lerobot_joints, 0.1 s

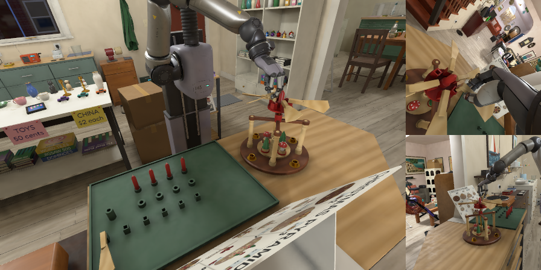R joints 160 0 46 108 -64 -44 84, 453 80 254, 3 0 -100, 100 -1 3, 8, tips 12 28 104, 21 48 106, 5 50 105, -9 35 50. Torso joints 744. Base. Camera 869 -360 485, -76 35 -54, 46 89 -7
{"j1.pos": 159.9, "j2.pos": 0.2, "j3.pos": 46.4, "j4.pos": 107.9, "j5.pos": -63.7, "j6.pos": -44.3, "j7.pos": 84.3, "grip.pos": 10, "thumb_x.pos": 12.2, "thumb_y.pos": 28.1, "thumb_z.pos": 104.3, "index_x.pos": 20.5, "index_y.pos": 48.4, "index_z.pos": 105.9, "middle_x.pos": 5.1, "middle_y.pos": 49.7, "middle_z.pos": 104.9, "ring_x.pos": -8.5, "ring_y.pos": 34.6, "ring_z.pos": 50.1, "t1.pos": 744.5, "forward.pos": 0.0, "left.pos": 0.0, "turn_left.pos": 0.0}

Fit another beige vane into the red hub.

{"j1.pos": 159.9, "j2.pos": 0.1, "j3.pos": 46.3, "j4.pos": 107.7, "j5.pos": -63.3, "j6.pos": -44.6, "j7.pos": 84.7, "grip.pos": 0, "thumb_x.pos": 13.4, "thumb_y.pos": 34.7, "thumb_z.pos": 102.4, "index_x.pos": 19.7, "index_y.pos": 44.2, "index_z.pos": 104.6, "middle_x.pos": 5.0, "middle_y.pos": 47.5, "middle_z.pos": 104.0, "ring_x.pos": -8.5, "ring_y.pos": 34.7, "ring_z.pos": 50.1, "t1.pos": 744.5, "forward.pos": -0.1, "left.pos": 0.2, "turn_left.pos": 0.0}
